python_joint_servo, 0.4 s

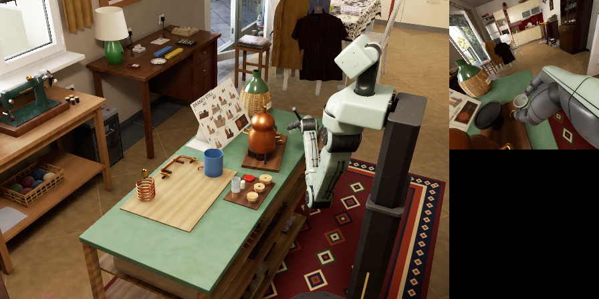R joints 61 15 114 -7 -70 71, 416 -566 185, 72 -33 -62, -42 -91 0, 18, tips 21 29 149, 20 79 151, 8 54 76, -14 52 68. Torso joints 587. Base. Camera -153 1449 1314, 37 -77 -52, -90 -44 1
arm.servo_j([1.056, 0.265, 1.997, -0.125, -1.215, 1.243])
arm.gripper.move(0.018)
arm.move_thumb(0.021, 0.029, 0.149)
arm.move_index(0.020, 0.079, 0.151)
arm.move_middle(0.008, 0.054, 0.076)
arm.move_ring(-0.014, 0.052, 0.068)
torso.move(0.587)
base.move(0.000, 0.000, 0.000)

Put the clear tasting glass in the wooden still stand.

arm.servo_j([1.065, 0.374, 1.631, -0.110, -0.952, 1.243])
arm.gripper.move(0.003)
arm.move_thumb(0.022, 0.041, 0.147)
arm.move_index(0.023, 0.067, 0.148)
arm.move_middle(0.008, 0.053, 0.077)
